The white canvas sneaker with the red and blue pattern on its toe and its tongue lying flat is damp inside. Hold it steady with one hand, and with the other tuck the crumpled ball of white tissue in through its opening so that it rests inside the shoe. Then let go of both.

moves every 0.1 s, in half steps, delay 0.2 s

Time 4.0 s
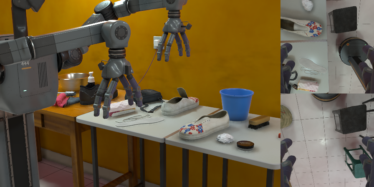C513 R483591581500600500564500577152t522413676i522587676m478587676r478413676e381542548 L542565712500600500436500423151t522588676i522412676m478412676r478588676e457516774

hold
R500502500 L500502500
R500510500e500510500 L500510500e500510500
R498520499e500520500 L498520499e500520500
R498530499e500530500 L498528499e500530500
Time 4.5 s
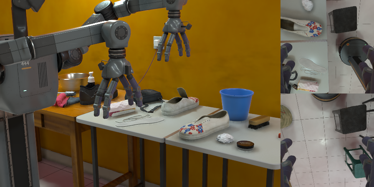C513 R483592581500600500564500577152t522413676i522587676m478587676r478413676e381543548 L542565712500600500436500423151t522588676i522412676m478412676r478588676e457516774

R500536500e500536500 L500534500e500536500
R500544500e500542500 L500544500e500542500
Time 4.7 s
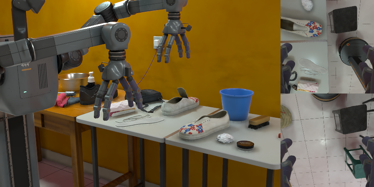C513 R483594581500600500564500577152t522413676i522587676m478587676r478413676e381546548 L541568712500600500436500423151t522588676i522412676m478412676r478588676e457520774

R500552500e498546499 L500552500e500546503
R500550500e500546497 L500550500e500544503
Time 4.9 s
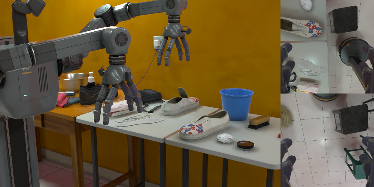C513 R483599581500600500564500577152t522413676i522587676m478587676r478413676e381551548 L542573712500600500436500423151t522588676i522412676m478412676r478588676e457524774

R500538500e500540500 L500538500e500538500
R500534500e500538500 L500534500e500538500
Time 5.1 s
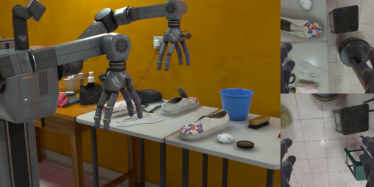C513 R483605581500600500564500577152t522413676i522587676m478587676r478413676e381556548 L542579712500600500436500423151t522588676i522412676m478412676r478588676e457529774

R498538499e500538500 L497538500e500538500
R498538499e500538500 L498538499e500538500
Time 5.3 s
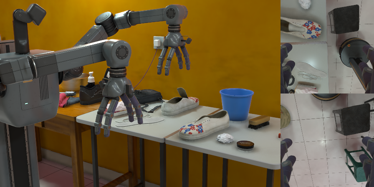C513 R483609581500600500564500577152t522413676i522587676m478587676r478413676e381560548 L542583712500600500436500423151t522588676i522412676m478412676r478588676e457534774

R500534500e500536500 L500536500e500538500
R500534500e500536500 L500534500e500538500
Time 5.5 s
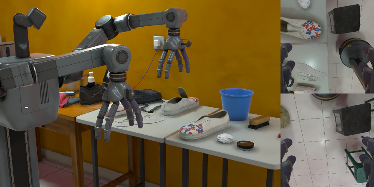C513 R483614581500600500564500577152t522413676i522587676m478587676r478413676e381565548 L541587712500600500436500423151t522588676i522412676m478412676r478588676e457538774

R500538500e500538500 L500538500e500538500
R500540500e500540500 L500538500e500538500
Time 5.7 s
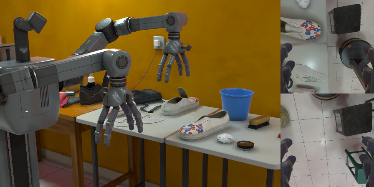C513 R483618581500600500564500577152t522413676i522587676m478587676r478413676e381569548 L542591712500600500436500423151t522588676i522412676m478412676r478588676e457542774

R500538500e500538500 L500538500e498538499
R500538500e500540500 L500538500e498540499
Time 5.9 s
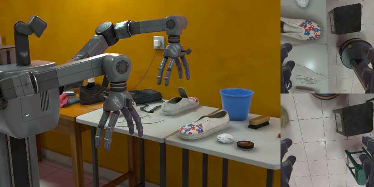C513 R483622581500600500564500577152t522413676i522587676m478587676r478413676e381573548 L542596712500600500436500423151t522588676i522412676m478412676r478588676e457546774

R500540500e500542500 L500540500e500542500
R499542502e500542500 L498540499e500542500
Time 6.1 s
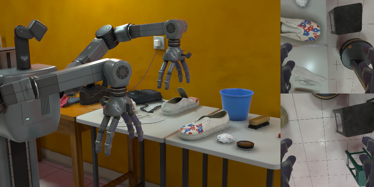C513 R483626581500600500564500577152t522413676i522587676m478587676r478413676e381577548 L542600712500600500436500423151t522588676i522412676m478412676r478588676e457551774

R500542500e498542499 L498544499e499542502
R498540499e500540500 L500542500e499540502
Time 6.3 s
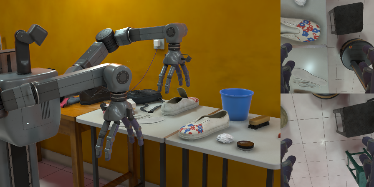C513 R483631581500600500564500577152t522413676i522587676m478587676r478413676e381582548 L542605712500600500436500423151t522588676i522412676m478412676r478588676e457556774

R498538499e500538500 L500536500e500538500
R500538500e500538500 L499536502e500538500
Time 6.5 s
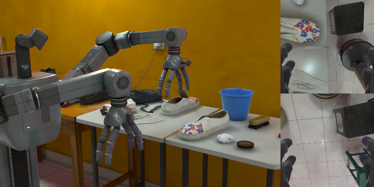C513 R483636581500600500564500577152t522413676i522587676m478587676r478413676e381587548 L542610712500600500436500423151t522588676i522412676m478412676r478588676e457560774

R500536500e500538500 L499536502e500538500
R500536500e500538500 L500538500e500538500
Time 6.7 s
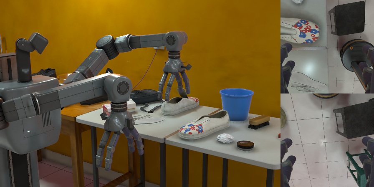C513 R483640581500600500564500577152t522413676i522587676m478587676r478413676e381591548 L542614712500600500436500423151t522588676i522412676m478412676r478588676e457564774

R500538500e500538500 L500538500e500538500
R500534500e500536500 L498532499e500536497
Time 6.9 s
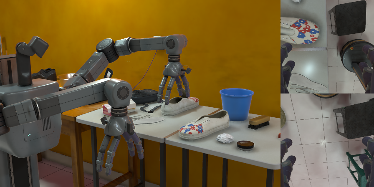C513 R483644581500600500564500577152t522413676i522587676m478587676r478413676e381595548 L542618712500600500436500423151t522588676i522412676m478412676r478588676e457569774

R500524500e500532503 L498524499e500534497
R497512500e499520502 L500514500e500522497
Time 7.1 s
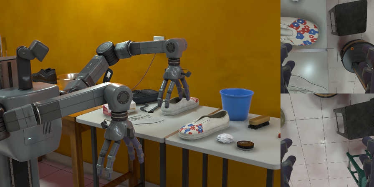C513 R483649581500600500564500577152t522413676i522587676m478587676r478413676e381599548 L542622712500600500436500423151t522588676i522412676m478412676r478588676e457573774

R497506500
hold
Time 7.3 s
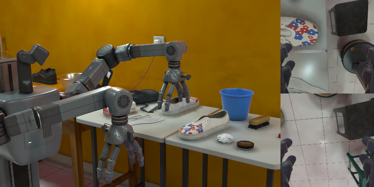C513 R483651581500600500564500577152t522413676i522587676m478587676r478413676e381602548 L542625712500600500436500423151t522588676i522412676m478412676r478588676e457576774

hold
hold
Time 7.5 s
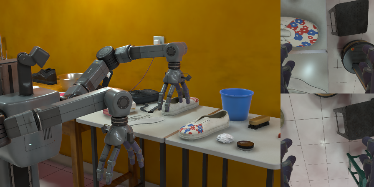C513 R483651581500600500564500577152t522413676i522587676m478587676r478413676e381602548 L542625712500600500436500423151t522588676i522412676m478412676r478588676e457575773

R504502508503502500500t500505500i500495500m500495500r500505500 L503504502500496500500t500496500i500504500m500504500r500496500
R509502517507506501500t500512500i500488500m500488500r500512500 L508504506500490500500t500495502i500508503m500508503r500492503
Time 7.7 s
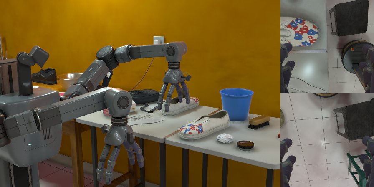C513 R483651581500600500564500577152t522413676i522587676m478587676r478413676e381602548 L542625712500600500436500423151t522588676i522412676m478412676r478588676e457575774

R517502534514510501500 L516506512500482500500t500497500i500503500m500503500r500497500
R523504549520516500500t500509500i500489500m500489500r500511500 L522510517500476500500t500495501i500508502m500508502r500492502
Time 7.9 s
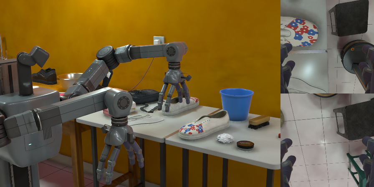C513 R483651583500600502565499576150t522415676i522584676m478584676r478416676e382602549 L542625712500600500438500422151t522585676i522415676m478415676r478585676e457575773

R528506558524520501500t500506500i500496500m500496500r500504500 L527514521500470500500t500489502i500516503m500516503r500484503
R530506562527520501500t500505500i500496500m500496500r500504500e524514511 L531514525500466500500t500499500i500501500m500501500r500499500
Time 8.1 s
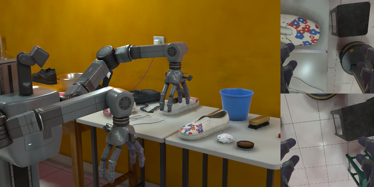C513 R486652587500600508569494572133t522424676i522576676m478576676r478424676e384604550 L544626714500600500444500417146t522583677i522418677m478418677r478582677e457575773

R532506566527520501500t500497501i500495501m500495501r500505501e521512512 L531514525500466500500t500504499i500493498m500493498r500507498
R532506566527522501500t500506501i500481501m500481501r500519501 L531514525501466498500
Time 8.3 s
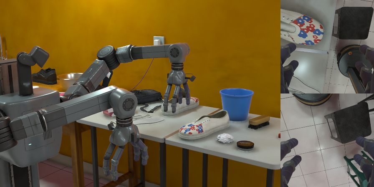C513 R489652594500598518574488566126t522428676i522573676m478573676r478427676e387606551 L547627716500600500455500411131t522577678i522427679m478427679r478574679e458575772

R529508566528522499500t500500499i500500499m500500499r500500499 L531514525501466498500
R529508566528522499500t500510500i500490500m500490500r500510500 L531514525500466500500t500501499r500502499
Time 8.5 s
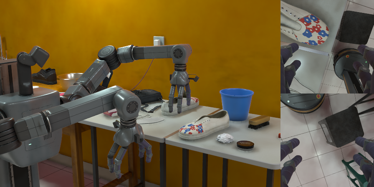C513 R493653602501596527579482558124t522427677i522570677m478570677r478430677e390607552 L551629719499600500467500406142t522581677i522420678m478420678r478580677e460575771

R529508566530522501500t500499499i500509499m500509499r500491499 L530514524500466500500
R531508568530520501500e515522507 L531514525501466498500
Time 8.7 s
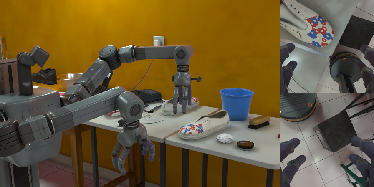C513 R496654610504593537584477549114t522431677i522563677m478563677r478437677e392611553 L555630722500600500480500402147t522583677i522417676m478417676r478583676e461575770

R532506566527520501500t500496499 L531514525501466498500
R531506565527522501500 L531514525498466499500
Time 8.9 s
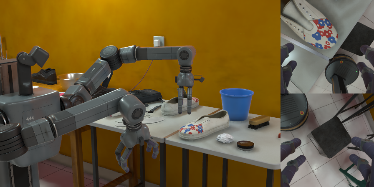C513 R500654618507588547588473539113t522433677i522564677m478564677r478436677e394613554 L558632725499600500494500400147t522583676i522417676m478417676r478583676e463575768

R529508566528522499500 L531514525498466499500
R528508568528522499500 L530514524501466498500
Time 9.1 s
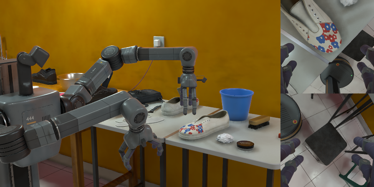C513 R503655626510583555591470529120t522430676i522569676m478569676r478431676e395616555 L562634728500600500507500400148t522583676i522417676m478417676r478583676e464575767

R528508568528522499500e508530503 L531514522501466498500
R529508566528522499500e505530504 L531514525500466500500
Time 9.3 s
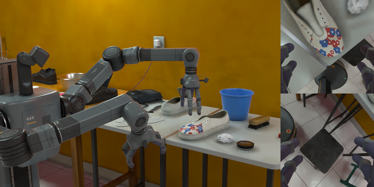C513 R507655633515577562593468517121t522430676i522570676m478570676r478430676e396620556 L565635730500600499520499402148t522583676i522417676m478417676r478583676e466576766

R529508566528522499500e505532504 L531514525500466500500
R529508566528522499500e508530506 L530512524501466498500
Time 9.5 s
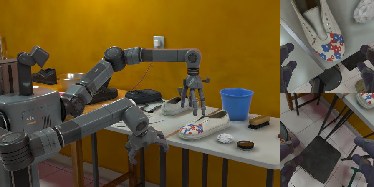C513 R510656641520570569594467506121t522430676i522570676m478570676r478430676e397623556 L569637733500600500533500406148t522583676i522417676m478417676r478583676e468576764

R527510562526520500500e507530508 L527512521501468498500e515502484
R522506553523518500500e507528508 L524510519500472500500
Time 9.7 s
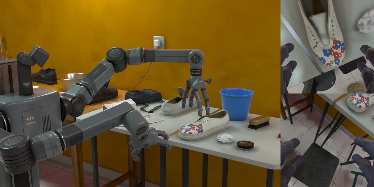C513 R514657649526562574594468494121t522430676i522570676m478570676r478430676e398626557 L572638736499600500546500411148t522583676i522417676m478417676r478583676e470578762

R516502538517512498500e503516505 L517506514501480498500
R507508523510508500500 L509508507501490498500
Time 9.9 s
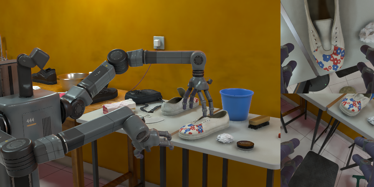C513 R517657656531555577594469485121t522430676i522570676m478570676r478430676e399629558 L576639738500600500556500417148t522583676i522417676m478417676r478583676e472577761

R504502511506504499500 L506500502500496500500
hold
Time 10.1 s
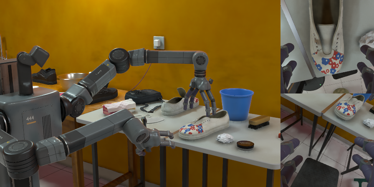C513 R519658660534551579593470479121t522430676i522570676m478570676r478430676e400630559 L577641740500600500562500421148t522583676i522417676m478417676r478583676e473577760

hold
R498498499 L499500502
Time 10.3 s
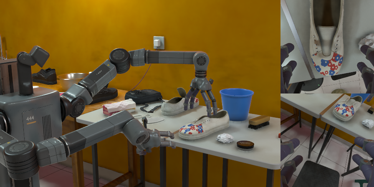C513 R519658661535550579593471478121t522430676i522570676m478570676r478430676e400631559 L578641740499600500563500422148t522583676i522417676m478417676r478583676e474577760

hold
hold
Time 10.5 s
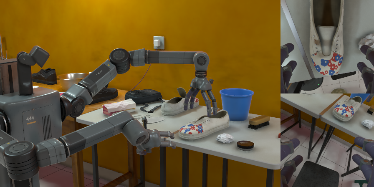C513 R519658660535550579593470478121t522430676i522570676m478570676r478430676e400631559 L578641740499600500562500422148t522583676i522417676m478417676r478583676e473577760

R504500508503502500500 L498504499t500498500i500501500m500501500r500499500
R508502519507506501500 L498510499t500494502i500506502m500506502r500493502
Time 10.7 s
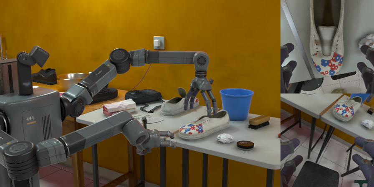C513 R519658660535550579593470478121t522430676i522570676m478570676r478430676e399630559 L578641740499600500562500422148t522583676i522417676m478417676r478583676e473578760

R514506537514512501500 L498520499t500497500i500502500m500502500r500497500
R522506553520516500500 L497528498t500498501i500502501m500502501r500498501
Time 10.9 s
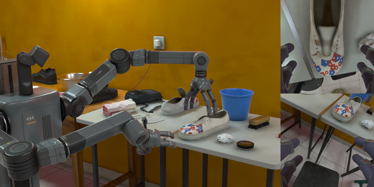C513 R520658662536548580593471476121t522430676i522570676m478570676r478430676e400631559 L577641740500600500562500422146t522582676i522417676m478417676r478583676e473578760

R526508564524520501500e516514518 L495538496t500497500i500505501m500505501r500495501
R530508569527522501500e520504520 L495546496t500501499i500500499m500500499r500501499
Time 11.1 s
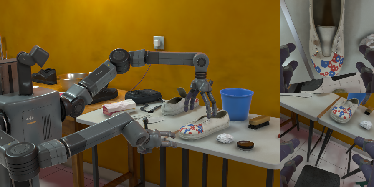C513 R522658667540544581591473470121t522430676i522570676m478570676r478430676e401634561 L577644740499600500562500422140t522579677i522420677m478420677r478579677e473579761

R530508572528524499500 L496550499t500499500i500501500m500501500r500498500
R529508573528524499500 L496550499t500502499i500498498m500498498r500503498
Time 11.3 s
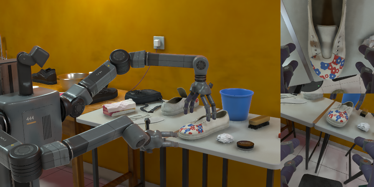C513 R525659674546536581589477460121t522430676i522570676m478570676r478430676e404634564 L577649739499600500562500422137t522578677i522422678m478422678r478578677e473580762

R524506567527520501500 L497542500t500501500r500502499
R520504559524518501500 L498532499
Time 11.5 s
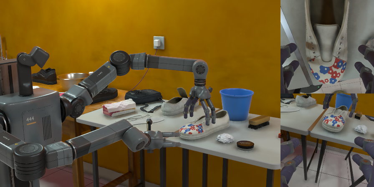C513 R529660682553528580585482450121t522430676i522570676m478570676r478430676e407632567 L576655739499600500562500422138t522579676i522421677m478421677r478578677e473582763

R522506553523518500500e543390565 L498530499
R526506551521518499500 L499532502
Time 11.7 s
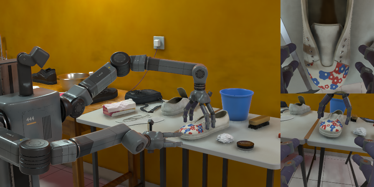C513 R532660690558520579581489443121t522430676i522570676m478570676r478430676e412623572 L576659739499600500562500422139t522579676i522421676m478421676r478579676e474583764

R526508548518518499500 L500528500
R517506534513514500500 L501518498
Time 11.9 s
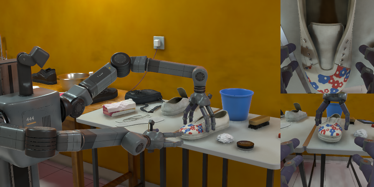C513 R534660696563513576578494437121t522430676i522570676m478570676r478430676e416616580 L576662739499600500562500422140t522580676i522421676m478421676r478580676e474584765

R508502519507508501500 L498508499
hold
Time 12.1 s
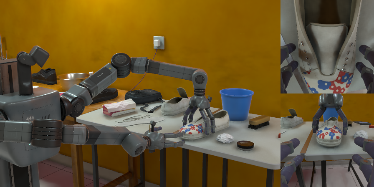C513 R537661701568508573574498432121t522430676i522570676m478570676r478430676e419613586 L576666739499600500562500422140t522580676i522421676m478421676r478580676e475585765

L498498499
hold
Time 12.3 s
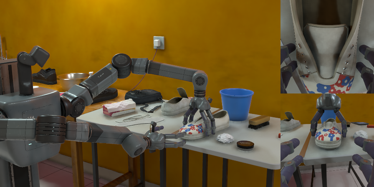C513 R538661702569507572572500431121t522430676i522570676m478570676r478430676e420613587 L576666739499600500562500422140t522580676i522421676m478421676r478580676e474585765

Lt500493500i500507500m500507500r500493500
Lt500487500i500512500m500512500r500488500
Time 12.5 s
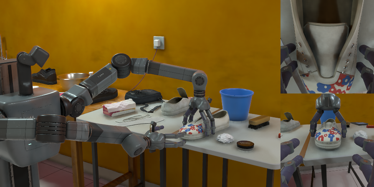C513 R538661702569507572572500431121t522430676i522570676m478570676r478430676e420612587 L576666739500600500562500422140t522580676i522421676m478420676r478580676e474585765

Li500511500m500511500r500488500
Lt500499500i500503501m500503501r500497501
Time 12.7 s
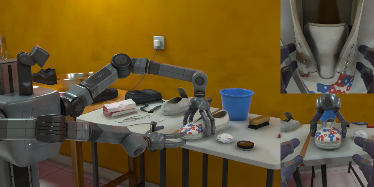C513 R538661702569507572572500431121t522430676i522570676m478570676r478430676e420612587 L576666739499600500562500422128t522573676i522426676m478426676r478574676e474585765

Lt500500501i500506502m500507502r500493502
Lt500497501i500510502m500512502r500488502
